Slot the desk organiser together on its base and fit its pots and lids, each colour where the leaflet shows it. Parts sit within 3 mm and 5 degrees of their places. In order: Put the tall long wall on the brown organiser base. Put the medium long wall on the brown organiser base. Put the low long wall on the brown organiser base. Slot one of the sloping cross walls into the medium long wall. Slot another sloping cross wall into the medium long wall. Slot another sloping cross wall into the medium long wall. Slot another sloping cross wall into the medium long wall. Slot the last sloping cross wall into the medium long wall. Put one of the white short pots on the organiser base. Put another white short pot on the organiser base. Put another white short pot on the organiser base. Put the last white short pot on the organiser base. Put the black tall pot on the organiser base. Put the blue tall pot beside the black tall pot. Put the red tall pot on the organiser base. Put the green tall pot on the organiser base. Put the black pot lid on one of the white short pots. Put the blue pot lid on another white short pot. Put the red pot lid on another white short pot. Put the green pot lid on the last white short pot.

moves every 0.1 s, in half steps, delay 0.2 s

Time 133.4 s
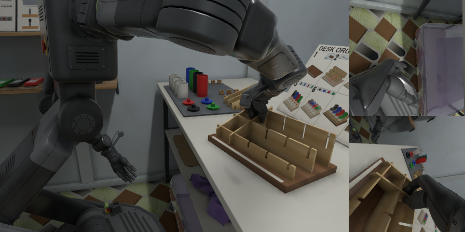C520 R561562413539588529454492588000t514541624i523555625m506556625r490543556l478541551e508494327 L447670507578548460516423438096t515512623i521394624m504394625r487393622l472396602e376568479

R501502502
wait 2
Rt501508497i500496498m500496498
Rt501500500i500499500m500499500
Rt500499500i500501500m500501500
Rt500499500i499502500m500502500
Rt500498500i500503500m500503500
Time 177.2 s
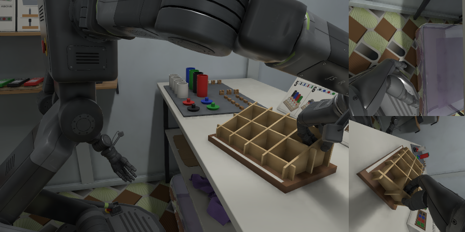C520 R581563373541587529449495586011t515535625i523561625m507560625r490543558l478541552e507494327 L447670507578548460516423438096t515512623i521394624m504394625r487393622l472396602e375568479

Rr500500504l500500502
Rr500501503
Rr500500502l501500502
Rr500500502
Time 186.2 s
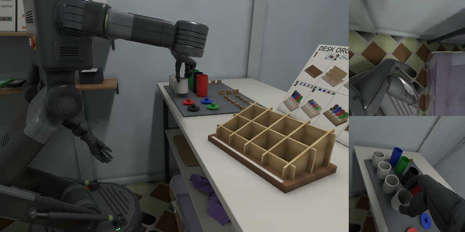C520 R509556537493598516566493575048t514515624i524578625m507578625r490541557l479541552e510507433 L405670555581548468522423440096t515512623i521394624m504394625r487393622l472396602e337568519

R500500500
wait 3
R512494473497508499500
R526488440497516499500e493484446
R540482408500524500500t502512498r500501499e484476415
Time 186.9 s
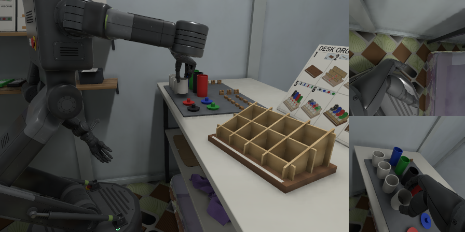C520 R509557536493598516566493575048t514515625i524578625m507578626r490542556l478542551e510507432 L405670555581548468522423440096t515512623i521394624m504394625r487393622l472396602e337568519

R548480387501530502500e474474398
R552478376498534501500e464474391
R553480373498536501500e456472397
R554478375498536501500
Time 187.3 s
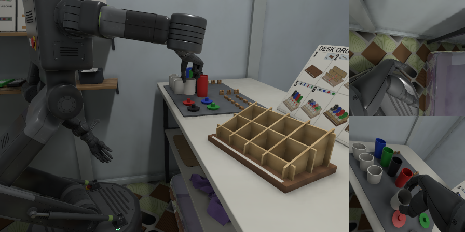C520 R518553516496599517579493561048t515516624i524578625m507578626r490543556l478542551e507503417 L405670555581548468522423440096t515512623i521394624m504394625r487393622l472396602e337568519

R554478375498534501500
R552478376498534501500
R551478374498534501500
R547478374498534501500
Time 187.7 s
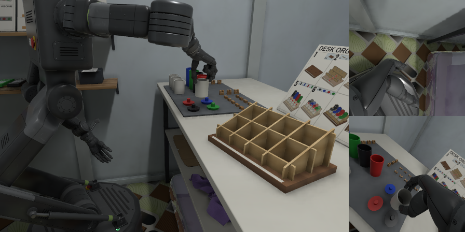C520 R529549490499599517591494540048t515516624i524578625m507578626r490543556l478542551e497498396 L405670555581548468522423440096t515512623i521394624m504394625r487393622l472396602e337568520

R541478372498536501500
R532476372498536501500
R527476370498536501500
R521478366496536502500e421482450
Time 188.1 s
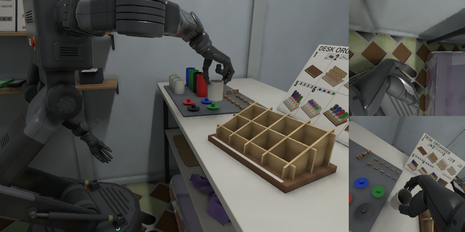C520 R538545463503599516599494516048t515516624i524578625m507578626r490543556l478542551e482492381 L405670555581548468522423440096t515512623i521394624m504394625r487393622l472396602e337568520

R516478366496536502500
R512478365498534501500
R510478371497534499500
R508480391497528499500
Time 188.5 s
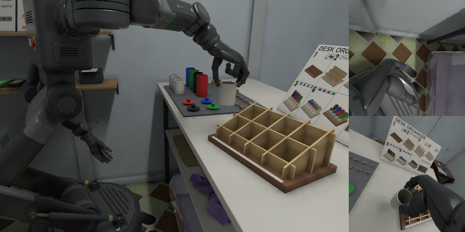C520 R542540435506599514599495490048t515516624i524578625m507578626r490543556l478542551e467488371 L405670555581548468522423440096t515512623i521394624m504394625r487393622l472396602e337568520

R507484418498522501500e461496487
R505492456498512501500
hold
hold
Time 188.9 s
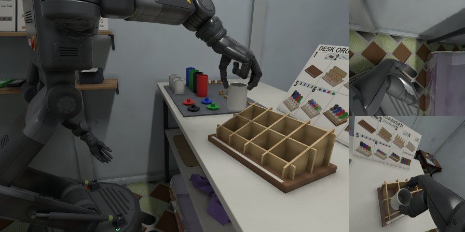C520 R543537414508599512596495472048t515516624i524578625m507578626r490543556l478542551e455485366 L405670555581548468522423440096t515512623i521394624m504394625r487393622l472396602e337568520

hold
hold
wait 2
R500496504
hold
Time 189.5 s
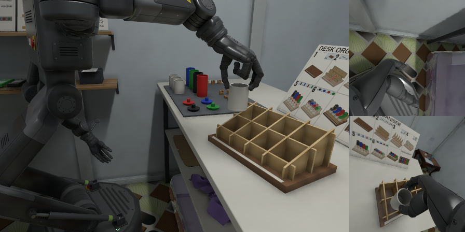C520 R544537413508599511596495472048t515516624i524578625m507578626r490543556l478542551e454485366 L405670555581548468522423440096t515512623i521394624m504394625r487393622l472396602e337568520

hold
R502498504
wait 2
R499512503
R500526504499500498500
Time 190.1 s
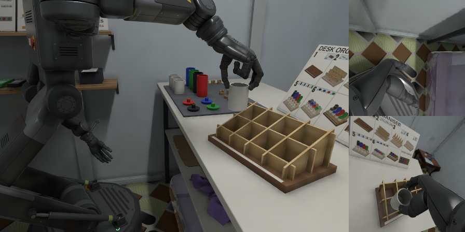C520 R544537413508599511596495472048t515516624i524578625m507578626r490543556l478542551e454485366 L405670555581548468522423440096t515512623i521394624m504394625r487393622l472396602e337568520

R500538504
R502540504
R501542502
R499542503
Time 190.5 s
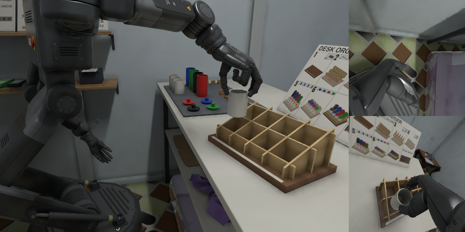C520 R544543413509599511596494472048t515516624i524578625m507578626r490543556l478542551e454485366 L405670555581548468522423440096t515512623i521394624m504394625r487393622l472396602e337568520

R499542503
R501540502
R501540502
R501540502
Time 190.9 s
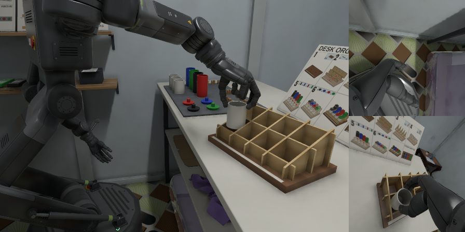C520 R544552414509599511596494472048t515516624i524578625m507578626r490543556l478542551e456485366 L405670555581548468522423440096t515512623i521394624m504394625r487393622l472396602e337568520

R499532503t500512499
R499522503
R501510502
hold
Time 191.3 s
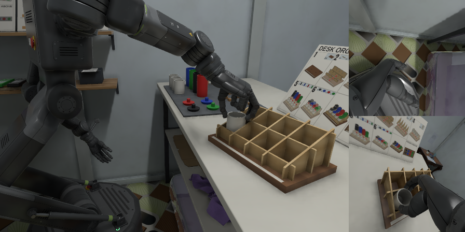C520 R544559413509599511596494472048t515515624i524578625m507578626r490543556l478542551e459485367 L405670555581548468522423440096t515512623i521394624m504394625r487393622l472396602e337568520

hold
Rt500506499i499497500m500497499
Rt500499500i500499500m500499500
Ri500501500m500501500
Rt500499500i500502500m500502500
Rt500499500i500503500m500503500
Rt500497500i500503500m500503500
Rt500494500i500507500m500505500r500500503l500499503
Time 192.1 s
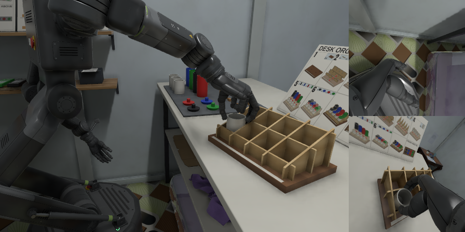C520 R544560413509599511596494472051t514513624i524580625m507579626r490543556l478542551e459486367 L405670555581548468522423440096t515512623i521394624m504394625r487393622l472396602e337568520

Rt500495500i499507500r500499504
Ri499504500r500498507l501498506
Ri500499500
Rt501500500i500498500r500501503l500500503
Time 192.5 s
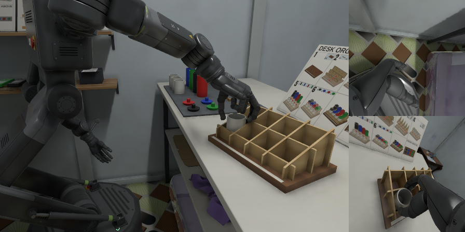C520 R544560413509599511596494472061t514509624i524586625m507584626r490542558l478541553e459486367 L405670555581548468522423440096t515512623i521394624m504394625r487393622l472396602e337568520

Rr500500502l500500502
Rr500500502l500500502
Rr500499503
Rr500499501
R500494504r500499501
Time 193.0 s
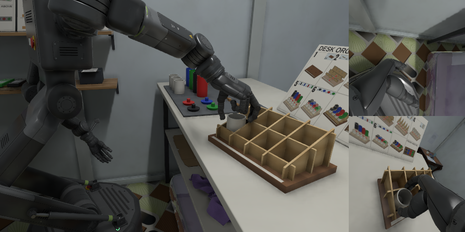C520 R544560413509599511596494472062t515508624i524586625m507585626r490541565l478539559e459486367 L405670555581548468522423440096t515512623i521394624m504394625r487393622l472396602e337568520

R499470512500498500500e489504496
R499446527500496500500t500497500i500503500m500503500
R493448569500486500500
R491468612500476500500
R490486638500470500500t500499500
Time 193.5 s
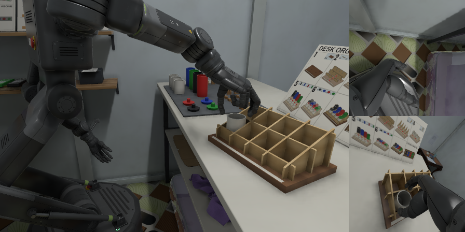C520 R543555415509599511596494473063t515508624i524586625m507586626r490540566l478539559e458486367 L405670555581548468522423440096t515512623i521394624m504394625r487393622l472396602e337568520

R490494645500468500500
R485496643500468500500
R480496642500468500500
R475494640502468499500
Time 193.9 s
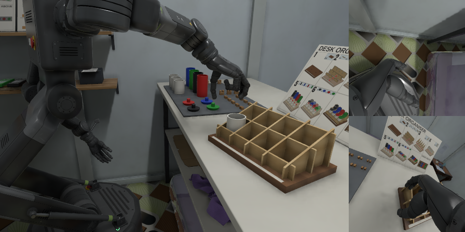C520 R541551441507599513599494492068t515505624i524588625m507588625r490540566l478539559e470489372 L405670555581548468522423440096t515512623i521394624m504394625r487393622l472396602e337568520

R471494640503468501500
R464494639501468502500
R459496639500468500500
R456496636502470499500e568518588
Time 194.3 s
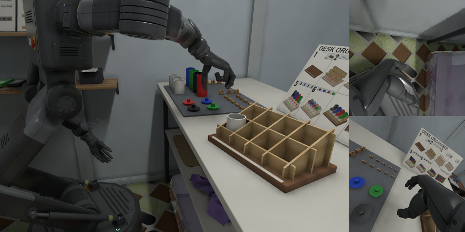C520 R536550469504599515599494514068t515505624i524588625m507588625r490540566l478539559e486493384 L405670555581548468522423440096t515512623i521394624m504394625r487393622l472396602e337568520

R453496635502470499500e563512592
R454494632500470500500e558512599
R452496633500468500500e551514604
R451496636503468501500e544512612
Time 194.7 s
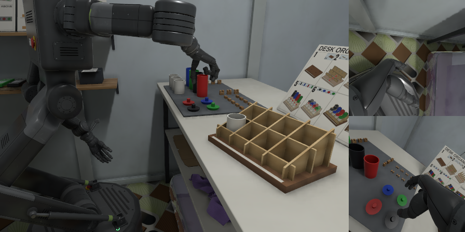C520 R527549497501599516593494536068t515505624i524588625m507588625r490540566l478539559e500498402 L405670555581548468522423440096t515512623i521394624m504394625r487393622l472396602e337568520

R453496635503470501500e535510613
R453496635502470499500e526510618
R452496633502468499500e516508618
R452500633502468499500e507508619
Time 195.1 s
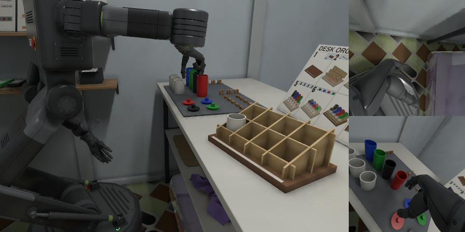C520 R517549525496599516583494555068t515505624i524588625m507588625r490540566l478539559e510500424 L405670555581548468522423440096t515512623i521394624m504394625r487393622l472396602e337568519

R457510624502472499500e499510610
R470536584502482499500
R485552540502492499500
R497544508
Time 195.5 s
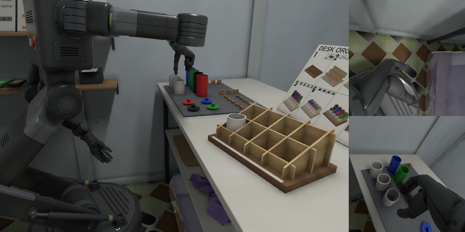C520 R507549551494599515569494572068t515505624i524588625m507588625r490540566l478539559e512502449 L405670555581548468522423440096t515512623i521394624m504394625r487393622l472396602e337568520

hold
R504500498500500500500
R502500499
hold
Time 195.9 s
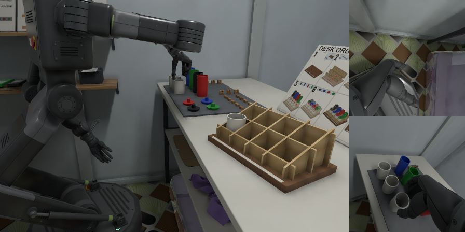C520 R505557557493599515566493575068t515505624i524588625m507588625r490540566l478539559e511506453 L405670555581548468522423440096t515512623i521394624m504394625r487393622l472396602e337568520

R500510500
R500528500
R500536500t500505500i500495500m499495500
R500524500
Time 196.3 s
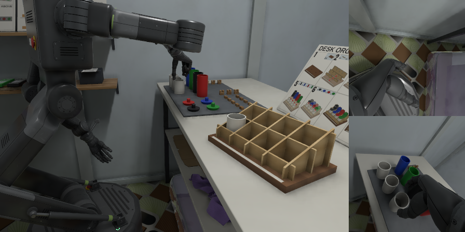C520 R505557557493599515566493575068t515505624i524588625m507588625r490540566l478539559e510506453 L405670555581548468522423440096t515512623i521394624m504394625r487393622l472396602e337568520

Ri500495500m500495500
R500500500t500504500i500495500m500495500
Rt500504500i500495500m500495500
Rt500504500i500495500m500495500
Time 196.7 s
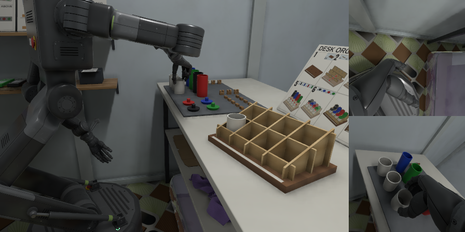C520 R505563557493599515566493575059t515509624i524584625m506583626r490540566l478539559e510509453 L405670555581548468522423440096t515512623i521394624m504394625r487393622l472396602e337568520

Rt500504500i500495500m500495500
Rt500499500i500495500m500494500
Rt500501500i500499500m500499500
Rt500506500i500499500m500498499r500500499
R500494500t501512499i500498500m500498499r500500497l501500498
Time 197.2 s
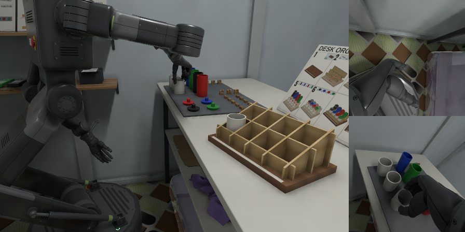C520 R505563557493599515566493575050t515512625i524577625m506577626r490540566l478539559e510509453 L405670555581548468522423440096t515512623i521394624m504394625r487393622l472396602e337568520

R500482500t501514498i499496499m500495498
R500470500t501512498i499495499r500500497l501500497
R500466500t500512498i499492499m500492498r500500497e504478500
R500474500l501500498
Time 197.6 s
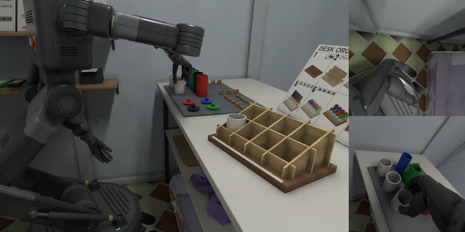C520 R505561556493599515566493575048t515514624i524577626m506577625r490540564l479539558e510509453 L405670555581548468522423440096t515512623i521394624m504394625r487393622l472396602e337568520

Rt500512499r500500497l500500498
Ri499494499l500500498
hold
Rm500494499r500501497l500501498
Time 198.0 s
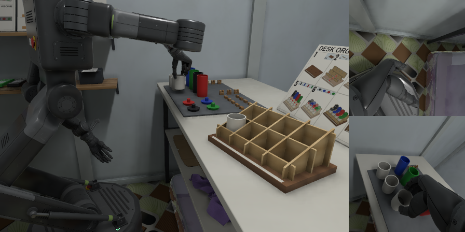C520 R505556556493599515566493575047t515514624i524576625m506576625r490540561l479540555e511506453 L405670555581548468522423440096t515512623i521394624m504394625r487393622l472396602e337568520

hold
hold
Rr500501499l500501498
R499500498
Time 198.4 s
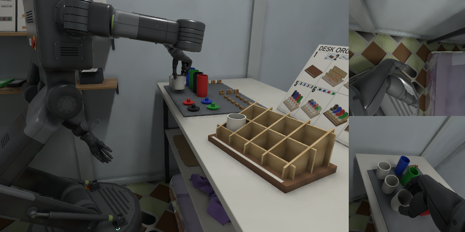C520 R505556556493599515566493575048t515513624i524576625m506576625r490540558l478540553e511506453 L405670555581548468522423440096t515512623i521394624m504394625r487393622l472396602e337568520

hold
Rr499502499
hold
R500498500
R502498495
R510494469501506502500
R522490437501512502500
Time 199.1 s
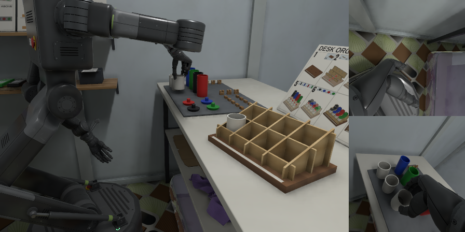C520 R505557556493599515566493575048t515513624i524576625m506576625r490543556l478541551e511506453 L405670555581548468522423440096t515512623i521394624m504394625r487393622l472396602e337568520

R537486402500520500500e504486411
R545482379498526501500e498480389
R546480368498528501500e488480380
R547482365498528501500e478480376
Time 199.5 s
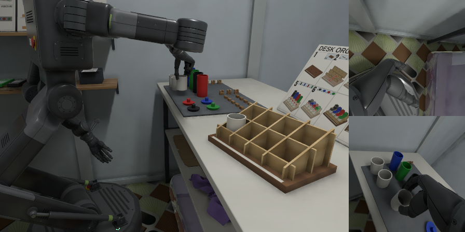C520 R510555545494599516572493569048t515514624i524576625m506576625r490543556l478541551e511505442 L406670555581548468522423440096t515512623i521394624m504394625r487393622l472396602e337568520

R550482366500528500500e468480379
R550482368500528500500e458480383
R548482367498528501500e450476389
R546482368498530501500
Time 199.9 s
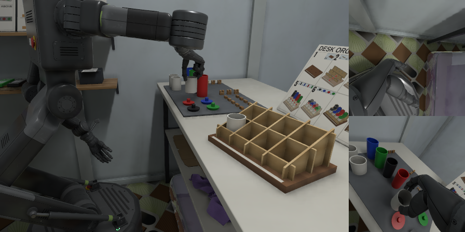C520 R520551517497599517584493553048t515514624i524576625m506576625r490543556l478541551e507501417 L405670555581548468522423440096t515512623i521394624m504394625r487393622l472396602e337568520

R546482368498530501500
R547482369498528501500
R545480366498528501500
R542480365498528501500
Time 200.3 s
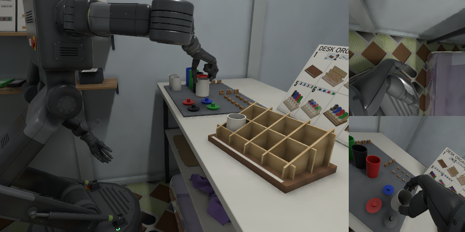C520 R529548490500599517593494535048t515514624i524576625m506576625r490543556l478541551e496496394 L405670555581548468522423440096t515512623i521394624m504394625r487393622l472396602e337568520

R537480367497528499500
R535482368497528499500
R533482367498530501500e423488451
R534480364498530501500
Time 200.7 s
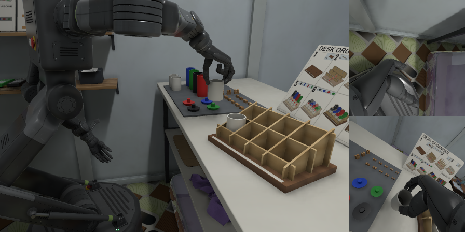C520 R538544461504599516599494516048t515514624i524576625m506576625r490543556l478541551e479491378 L405670555581548468522423440096t515512623i521394624m504394625r487393622l472396602e337568520

R529482364500528500500
R526482363498528501500
R525480364497528499500
R524480369497528499500
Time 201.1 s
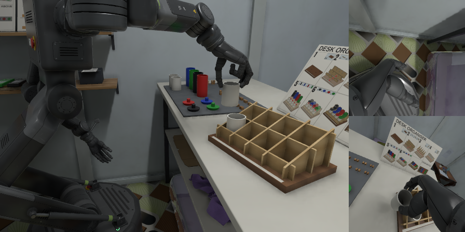C520 R545541433506599514600494495048t515514624i524576625m506576625r490543556l478541551e464488369 L405670555581548468522423440096t515512623i521394624m504394625r487393622l472396602e337568520

R523484389500524500500e465496490
R517488416500520500500e477504493
R510492454
hold
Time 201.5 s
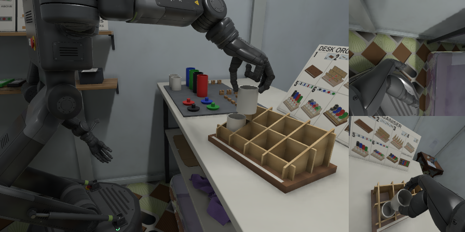C520 R550537406509599513597494476048t515514624i524576625m506576625r490543556l478541551e454486366 L405670555581548468522423440096t515512623i521394624m504394625r487393622l472396602e337568520

hold
hold
hold
hold
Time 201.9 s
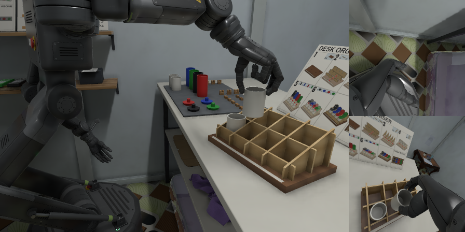C520 R551536399510599512596494472048t515514624i524576625m506576625r490543556l478541551e452487365 L405670555581548468522423440096t515512623i521394624m504394625r487393622l472396602e337568520

R501498506t502513499
hold
hold
hold
R501512502
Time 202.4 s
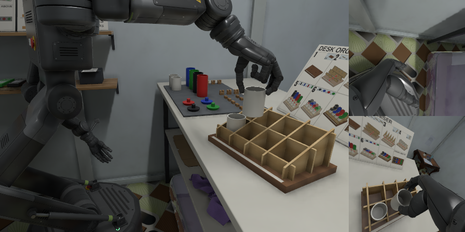C520 R551536400510599512596494472047t516514625i524576625m506576625r490543556l478541551e452487365 L405670555581548468522423440096t515512623i521394624m504394625r487393622l472396602e337568520

R501526502498500501500
R501536502
R499540503
R499542503
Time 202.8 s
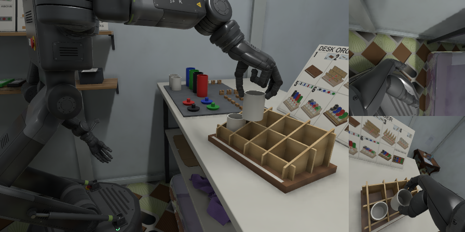C520 R551540400509599512596494472047t516514625i524576625m506576625r490543556l478541551e453486365 L405670555581548468522423440096t515512623i521394624m504394625r487393622l472396602e337568520

R499542503
R501542502t500513498
R501542502
R501542502
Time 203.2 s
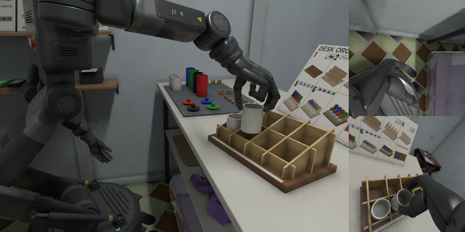C520 R551549400509599511596494472047t516514625i524576625m506576625r490543556l478541551e454486366 L405670555581548468522423440096t515512623i521394624m504394625r487393622l472396602e337568520

R499542503
R499534503
R499522503
hold
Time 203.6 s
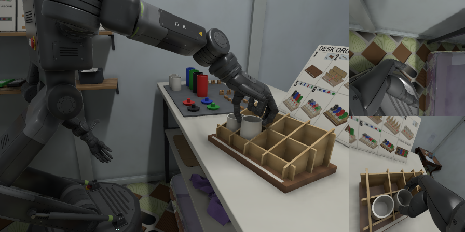C520 R551558400509599511596494472047t515514624i524576625m506576625r490543556l478541551e456487366 L405670555581548468522423440096t515512623i521394624m504394625r487393622l472396602e337568520

R502500504
hold
hold
hold
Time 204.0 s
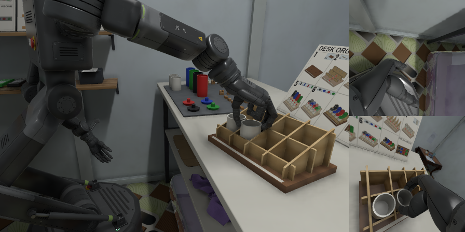C520 R551560400510599511596494472047t515514624i524576625m506576625r490543556l478541551e457487367 L405670555581548468522423440096t515512623i521394624m504394625r487393622l472396602e337568520

Rt500506500i500497500m500497500
Rt500501500i500500501m500499500
Rt500499500i500501500m500501500
Rt500499500i500502500m500502500
Rt500498500i500503500m500503500
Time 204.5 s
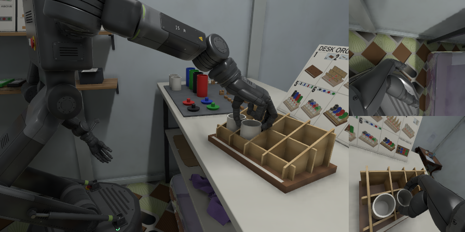C520 R551560400510599511596494472049t515512624i524577626m506577626r490543556l478541551e457487367 L405670555581548468522423440096t515512623i521394624m504394625r487393622l472396602e337568520

R501500502t500498500i500504500m500503500
Rt500495500i500509500m500507500r500500503l500499503
Rt500497500i500509500r500499504
Ri500508500r501497505l501498506
Ri500503500r500498505l501499504
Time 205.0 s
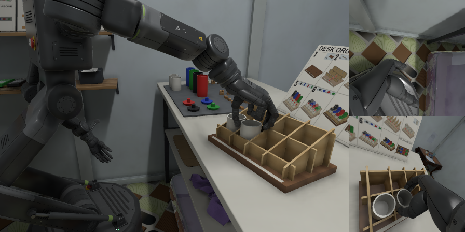C520 R551560400510599511596494472060t515508624i524583625m506583626r490543558l478541552e457487367 L405670555581548468522423440096t515512623i521394624m504394625r487393622l472396602e337568520

Rt500501500i500500499m500502500r500500504
Ri500499500r500501503l500500502
Rr500500502
Rr500500502l500500502
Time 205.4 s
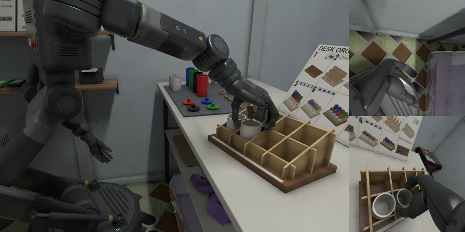C520 R551560400509599511596494472063t515508624i524587625m506585625r490541563l479540557e457487367 L405670555581548468522423440096t515512623i521394624m504394625r487393622l472396602e337568520

Ri500499500m500502500
R500494504r500500501
R499468512e489504496
R495444528500496500500t500497500i500503500m500503500
R486448572500488500500
R479470615500480500500i500502500
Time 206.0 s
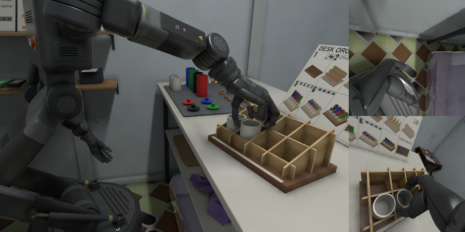C520 R551558400509599511596494472062t515508624i524586625m506586625r490541566l478539559e456487366 L405670555581548468522423440096t515512623i521394624m504394625r487393622l472396602e337568520

R476486642500474500500
R475494645500472500500
R472496644501472502500
R471496645501474502500
